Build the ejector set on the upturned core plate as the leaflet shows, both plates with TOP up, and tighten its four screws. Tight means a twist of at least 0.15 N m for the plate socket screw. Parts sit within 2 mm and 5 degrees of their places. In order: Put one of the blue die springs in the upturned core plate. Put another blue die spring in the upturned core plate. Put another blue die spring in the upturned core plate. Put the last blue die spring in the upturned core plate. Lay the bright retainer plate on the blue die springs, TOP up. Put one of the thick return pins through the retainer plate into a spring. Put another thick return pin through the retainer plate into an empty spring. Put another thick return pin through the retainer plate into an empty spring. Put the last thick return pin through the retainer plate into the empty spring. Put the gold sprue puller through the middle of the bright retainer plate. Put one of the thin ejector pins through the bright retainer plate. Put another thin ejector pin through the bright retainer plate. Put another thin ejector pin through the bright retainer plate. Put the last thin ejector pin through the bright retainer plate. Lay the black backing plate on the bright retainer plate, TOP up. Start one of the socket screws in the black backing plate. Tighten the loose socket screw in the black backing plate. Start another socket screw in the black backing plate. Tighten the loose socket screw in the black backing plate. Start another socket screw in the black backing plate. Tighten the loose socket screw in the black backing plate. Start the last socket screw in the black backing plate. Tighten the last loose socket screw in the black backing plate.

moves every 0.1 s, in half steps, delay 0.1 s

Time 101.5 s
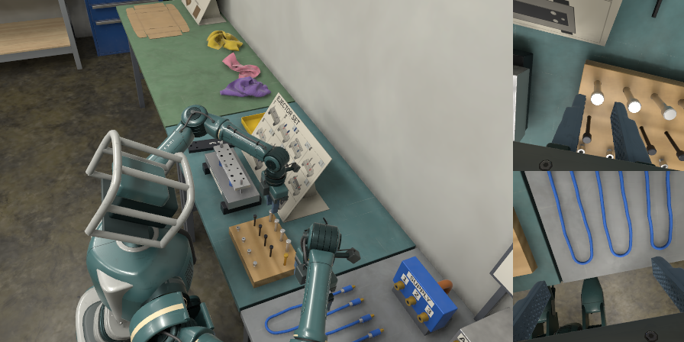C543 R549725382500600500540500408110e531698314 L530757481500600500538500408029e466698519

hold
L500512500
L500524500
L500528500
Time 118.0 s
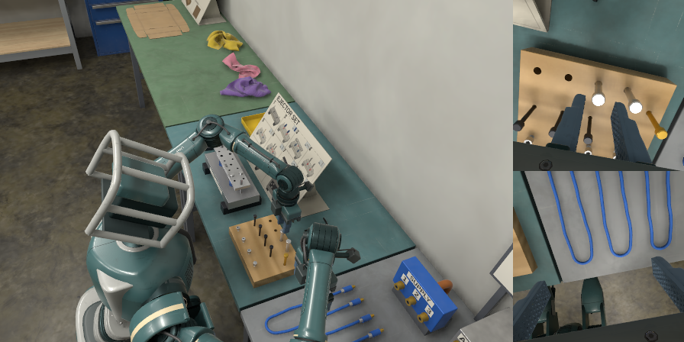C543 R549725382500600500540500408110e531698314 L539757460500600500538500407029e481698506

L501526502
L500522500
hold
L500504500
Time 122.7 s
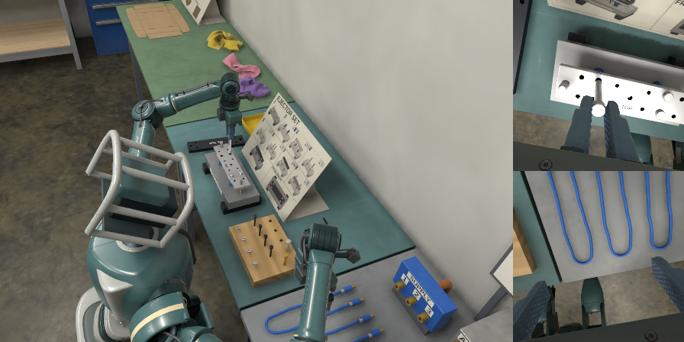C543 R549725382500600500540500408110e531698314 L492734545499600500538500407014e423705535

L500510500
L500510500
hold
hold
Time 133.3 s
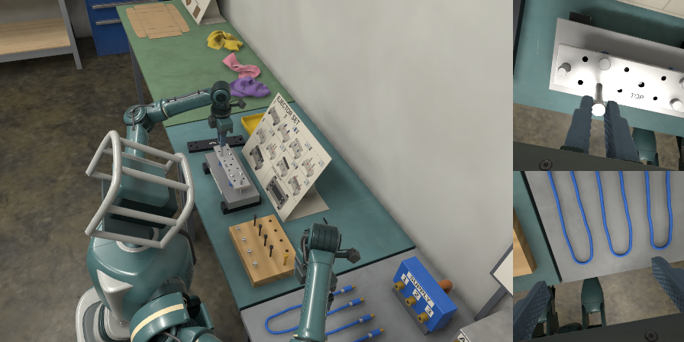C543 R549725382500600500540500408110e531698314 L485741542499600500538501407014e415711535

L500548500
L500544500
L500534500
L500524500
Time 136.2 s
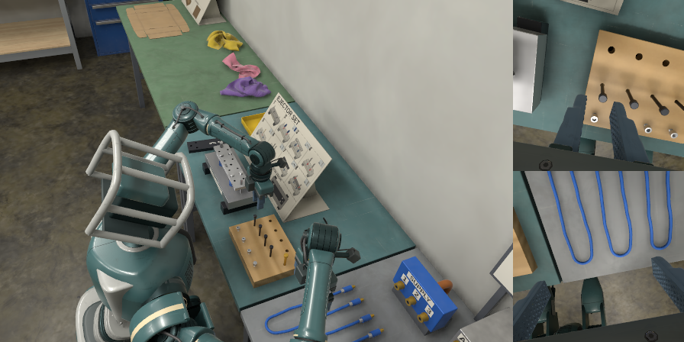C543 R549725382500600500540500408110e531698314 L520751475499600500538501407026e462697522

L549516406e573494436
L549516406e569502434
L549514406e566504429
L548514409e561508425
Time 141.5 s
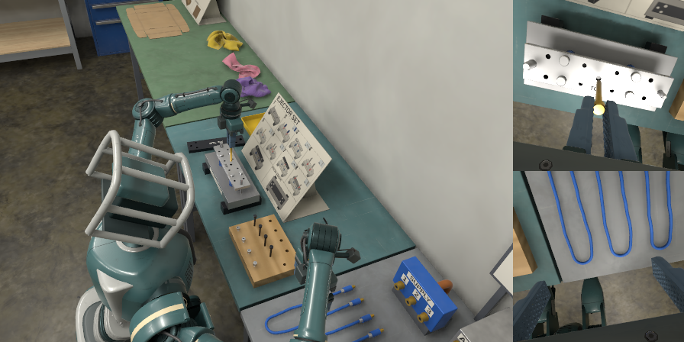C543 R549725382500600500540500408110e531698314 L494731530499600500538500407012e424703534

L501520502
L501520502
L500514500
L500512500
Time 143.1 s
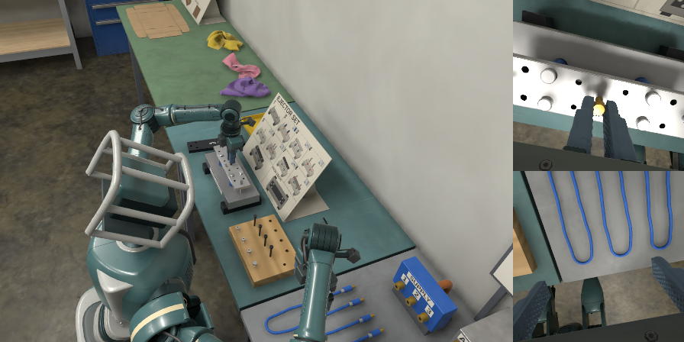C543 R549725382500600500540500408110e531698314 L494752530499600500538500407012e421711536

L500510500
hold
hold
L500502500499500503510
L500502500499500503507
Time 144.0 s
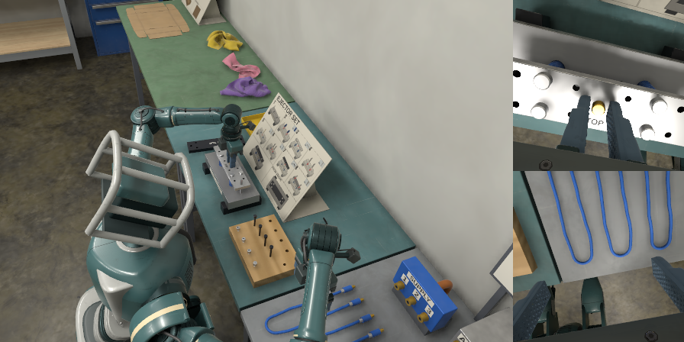C543 R549725382500600500540500408110e531698314 L494755530499600500538500408019e421712536

L509448477500500500506
L523460444
L533480419
L538498404
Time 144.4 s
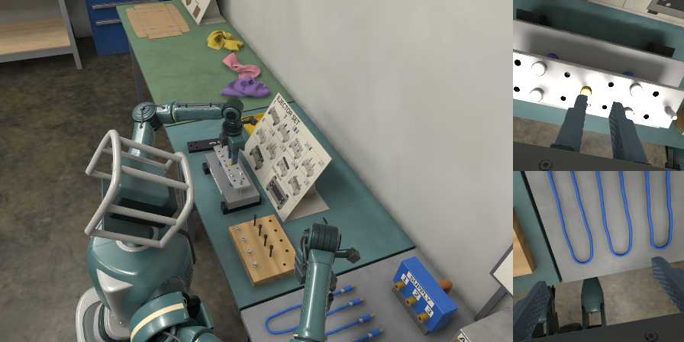C543 R549725382500600500540500408110e531698314 L496746525499600500538500408025e424707535

L541510397e558470486
L543512398e562466481
L541510397
L541512397
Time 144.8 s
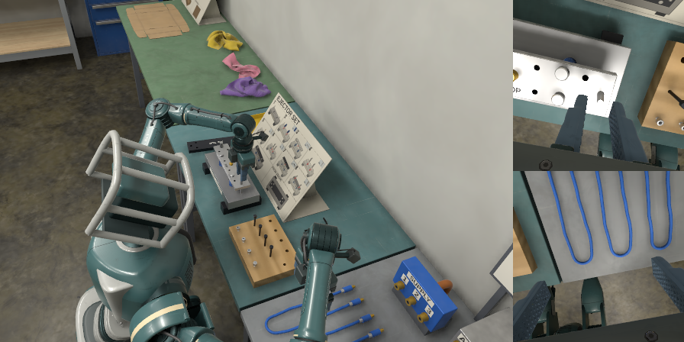C543 R549725382500600500540500408110e531698314 L505747503499600500538501408025e437701532

L542516399
L539522403499500498500
L532532420e560490471
L518544455e535502484
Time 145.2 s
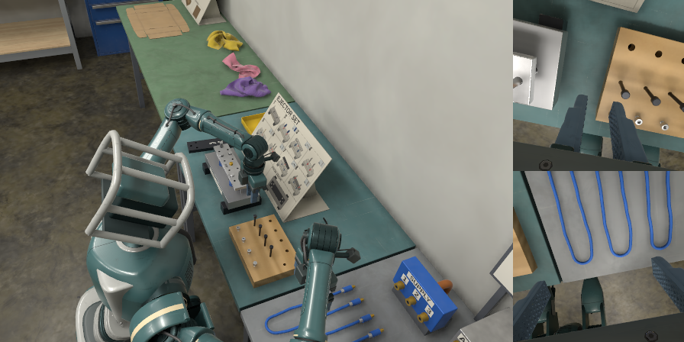C543 R549725382500600500540500408110e531698314 L514750481499600500538501408025e454697525

L506540484
hold
hold
hold
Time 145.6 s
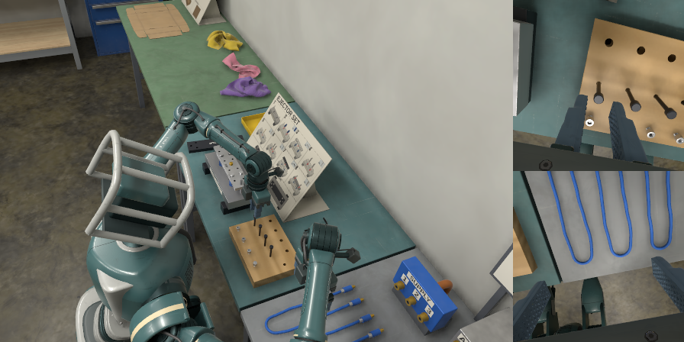C543 R549725382500600500540500408110e531698314 L516757475499600500538500408025e460698523

L501500502
hold
L501502502
hold
hold
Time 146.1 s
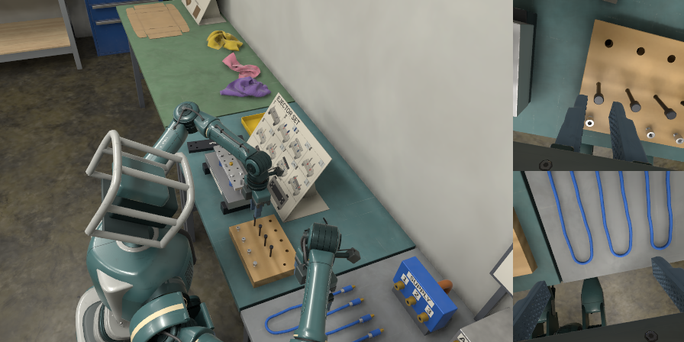C543 R549725382500600500540500408110e531698314 L517757475499600500538500408025e460698523

hold
L502512499
L502524499
L500526500
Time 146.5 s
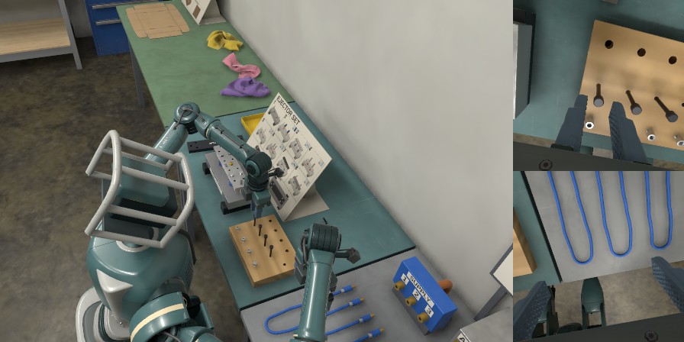C543 R549725382500600500540500408110e531698314 L517759475499600500538500408025e460698523

L500522500
L500512500
hold
hold
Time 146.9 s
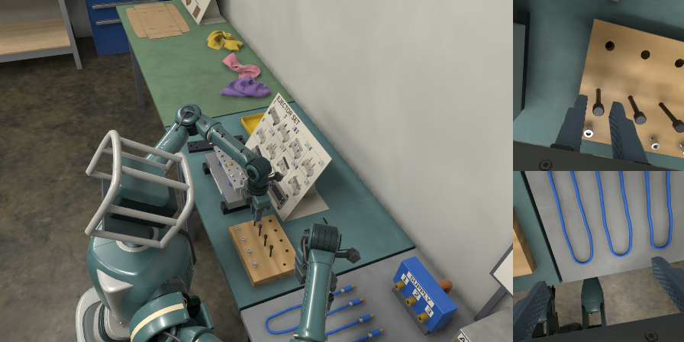C543 R549725382500600500540500408110e531698314 L517763475499600500538500408025e461700524

L500500500499502498475
hold
L500500500500500500500
hold
hold
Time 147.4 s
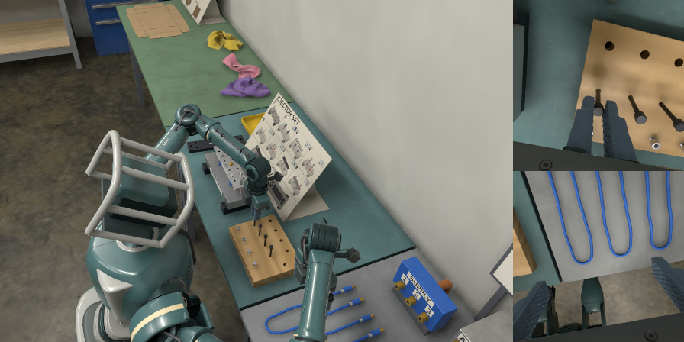C543 R549725382500600500540500408110e531698314 L517763475500600499537499407011e460700524

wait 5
L499500498
hold
hold
hold
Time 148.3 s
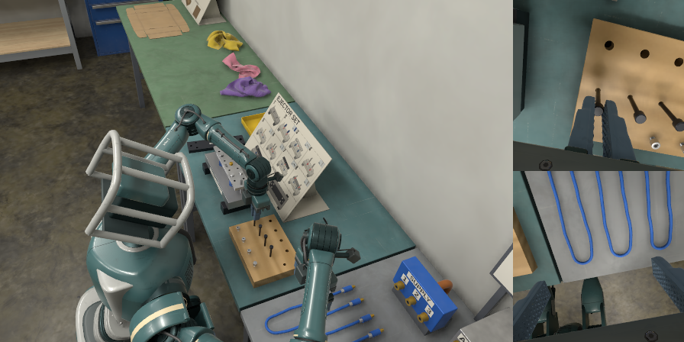C543 R549725382500600500540500408110e531698314 L517763475500600500538500407010e460700524

L500472500
L500442500
L498422501e489464490
L498416504
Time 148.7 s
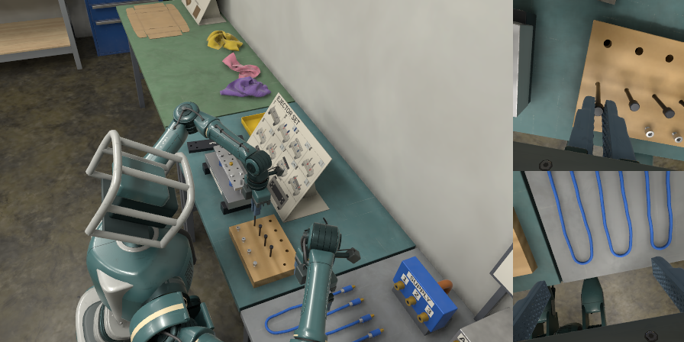C543 R549725382500600500540500408110e531698314 L517752475500600499538499407010e459696523

L495416515
L491420530
L483428551
L476438570
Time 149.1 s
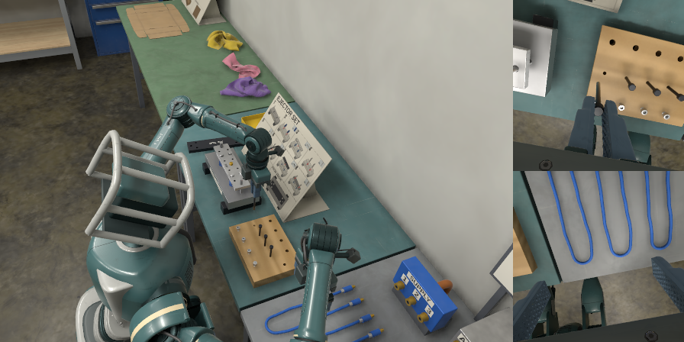C543 R549725382500600500540500408110e531698314 L515737480500600499537499407010e455692523

L473460587e446504523
L469478596e443512525
L467488603e443520525
L468494604e448524522
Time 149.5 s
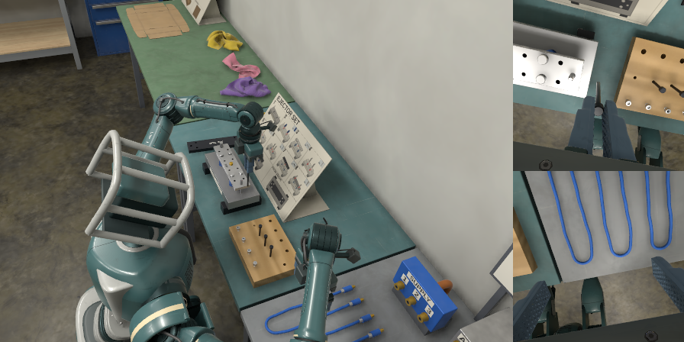C543 R549725382500600500540500408110e531698314 L509729499500600499538499407010e444693528

L468496604e453524519
L469498599e458522516
L475506576
L482514550
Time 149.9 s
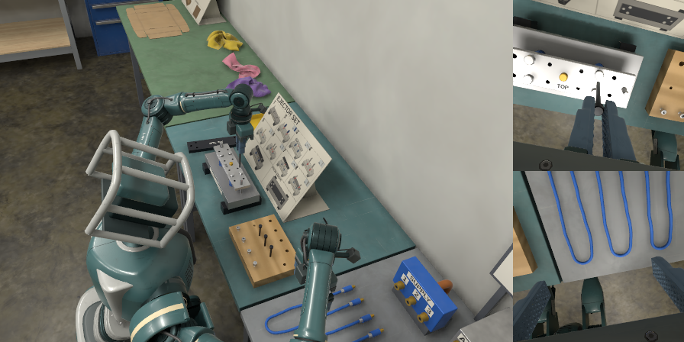C543 R549725382500600500540500408110e531698314 L502728521500600499538499407010e433698532

L492510524
L498504508
hold
hold
L502512499
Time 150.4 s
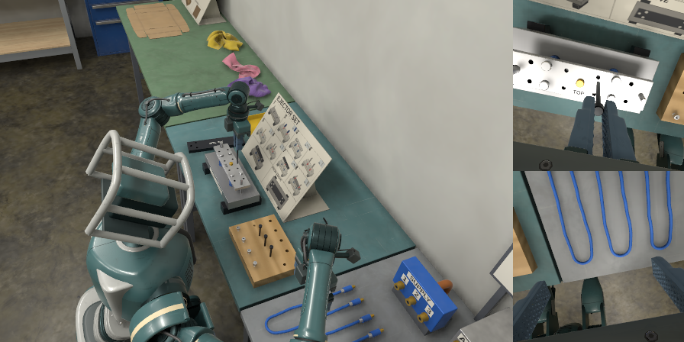C543 R549725382500600500540500408110e531698314 L500730525500600499538500407010e430700533

L503526501
L503528501
L502520499
L500514500
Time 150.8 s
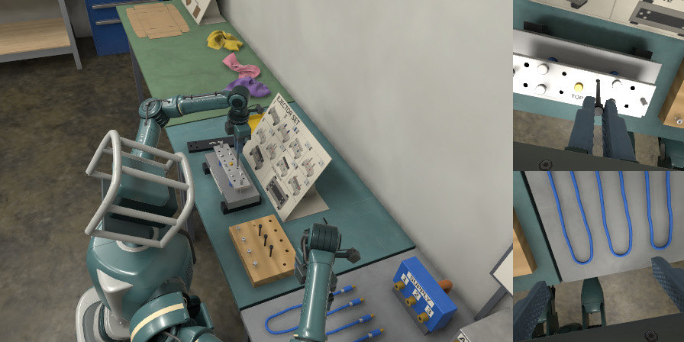C543 R549725382500600500540500408110e531698314 L501734525500600500538500407010e430702533

L501514502
hold
L500502500
hold
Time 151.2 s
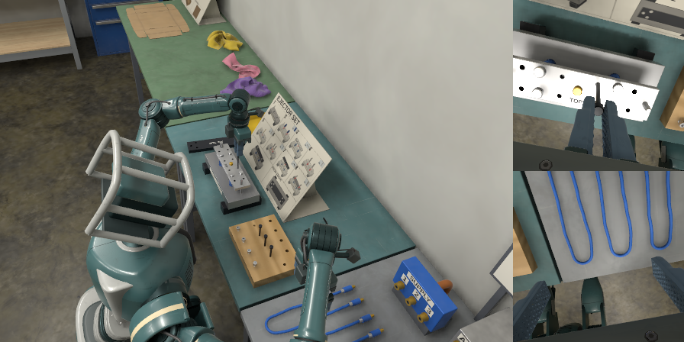C543 R549725382500600500540500408110e531698314 L501737526500600499538500407010e429703534

hold
L500518500
L500538500
L500550500
L500552500
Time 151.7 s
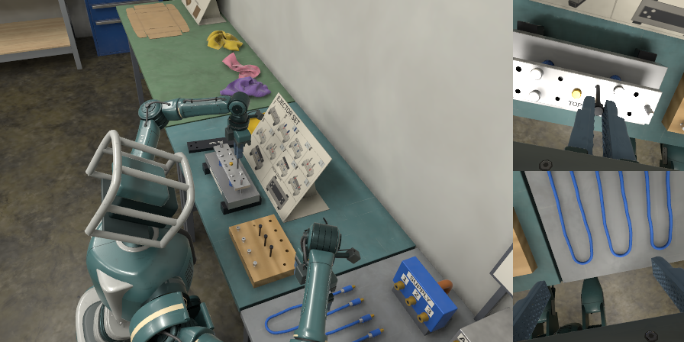C543 R549725382500600500540500408110e531698314 L501742525500600500538500407010e428706535

L500548500
L500544500
L500534500e491504501
L500522500
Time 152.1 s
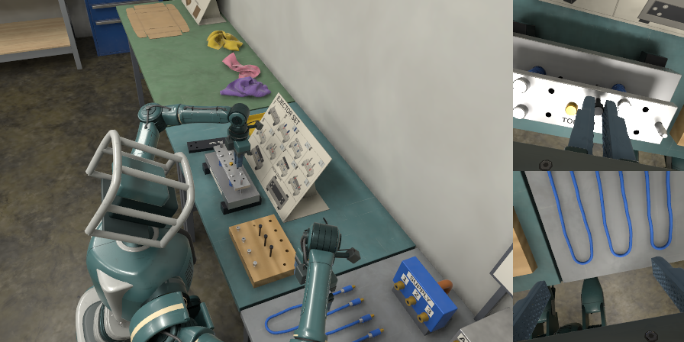C543 R549725382500600500540500408110e531698314 L501751526500600500538500407010e427709535

L499510498
hold
hold
hold
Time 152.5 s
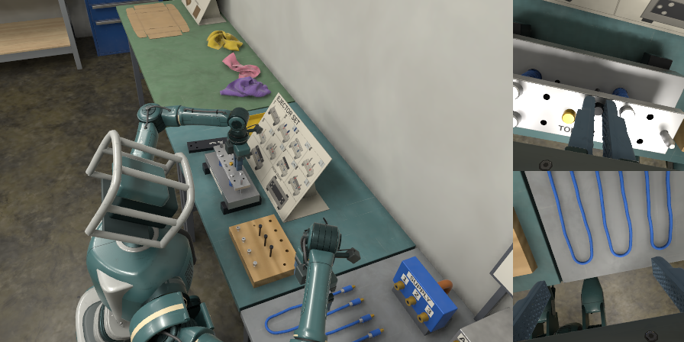C543 R549725382500600500540500408110e531698314 L500754525500600500538500407010e427709535

L500502500498500501510
L500502500498500501507
hold
hold
L500486500
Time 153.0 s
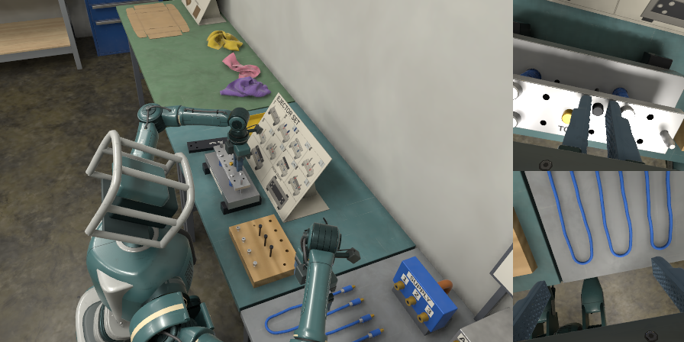C543 R549725382500600500540500408110e531698314 L500755525499600499538499407017e427709535

L502464499
L506452484502500499508
L515458457
L522476431500500500500
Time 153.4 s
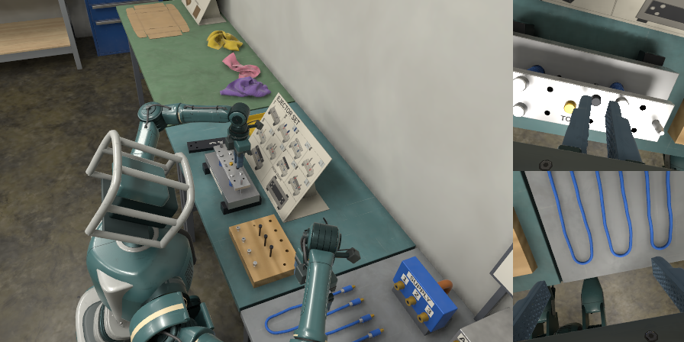C543 R549725382500600500540500408110e531698314 L501747523500600500538500407024e430706534

L527500416
L529514409e549480487
L531518408e553476482
L530516407
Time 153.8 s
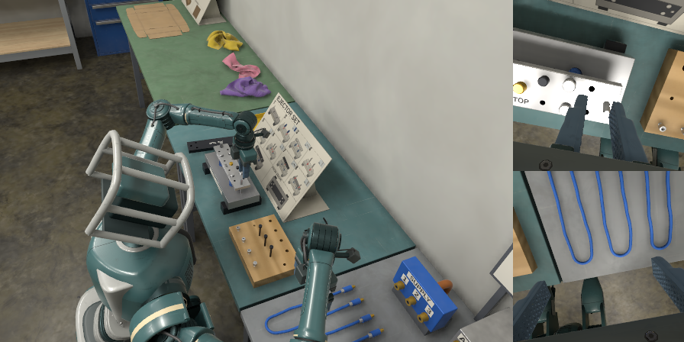C543 R549725382500600500540500408110e531698314 L507747507499600500538500407025e437702533

L530516407
L530518407
L531518408
L529518409e566482462
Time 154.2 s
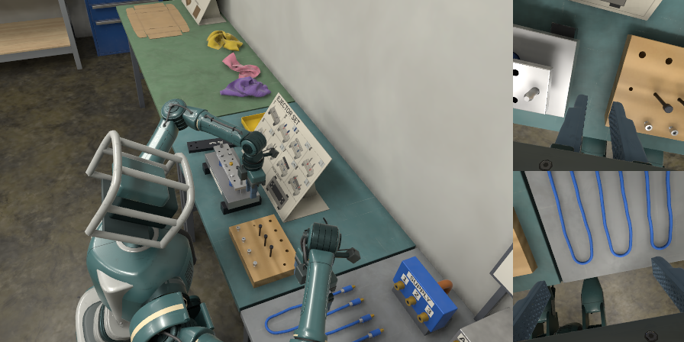C543 R549725382500600500540500408110e531698314 L514751484499600500538500407025e455698526

L529518409
L525520424
L517524449
L510520475
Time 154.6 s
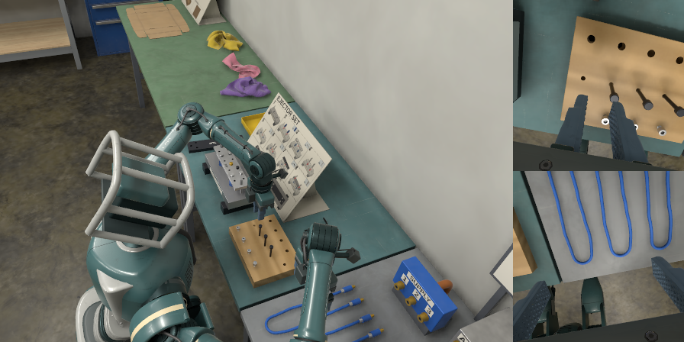C543 R549725382500600500540500408110e531698314 L520755466499600500538500407025e467696518

L503512491
hold
hold
hold
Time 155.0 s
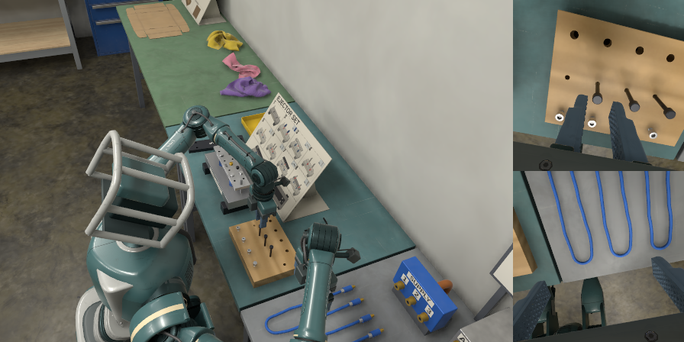C543 R549725382500600500540500408110e531698314 L521757464500600500538500407025e468697517

L498510501
L501522502
L501526502
L500522500
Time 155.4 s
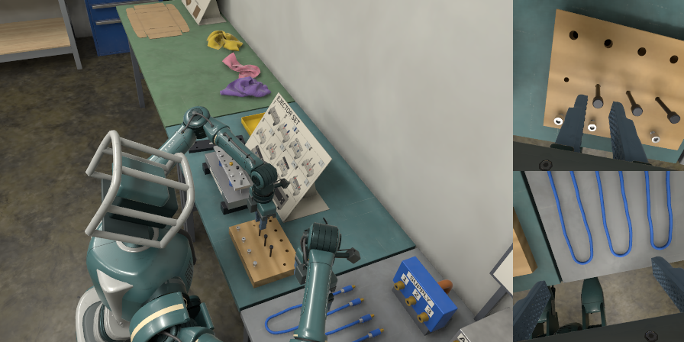C543 R549725382500600500540500408110e531698314 L521761464500600500538500407025e469699518

L500512500
L500504500
hold
L500500500500500500475
hold
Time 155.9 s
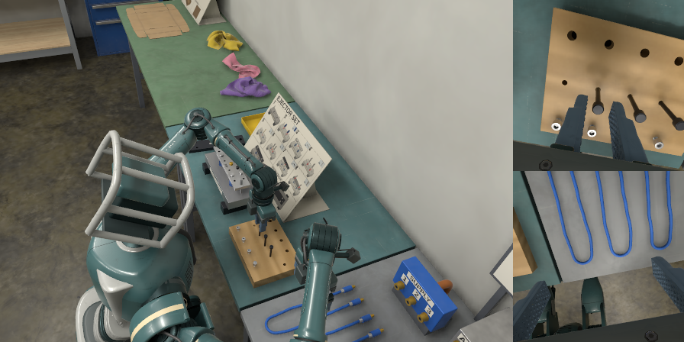C543 R549725382500600500540500408110e531698314 L521763464500600500538500407024e469699518

hold
hold
hold
hold
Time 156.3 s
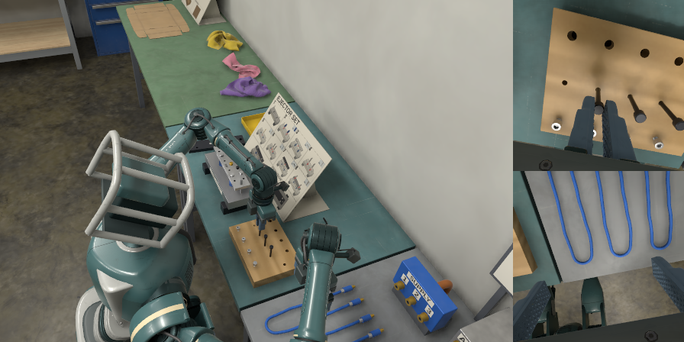C543 R549725382500600500540500408110e531698314 L521763464500600500538500407010e469699518

hold
hold
L500474500
L499448503e490472495
L494434513
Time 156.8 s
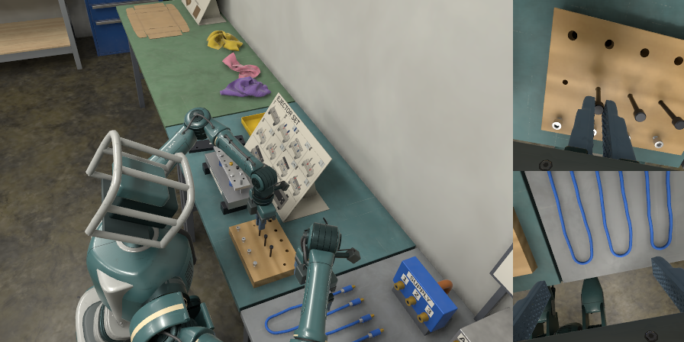C543 R549725382500600500540500408110e531698314 L521761464500600500538500407010e469699518

L485434529
L473440553
L464448573
L461454583
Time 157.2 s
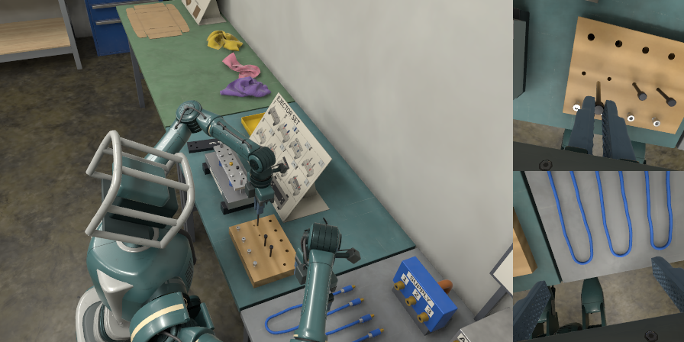C543 R549725382500600500540500408110e531698314 L518747471500600499538499407010e461694521

L459456584e430500531
L459456584
L459454584
L460454585
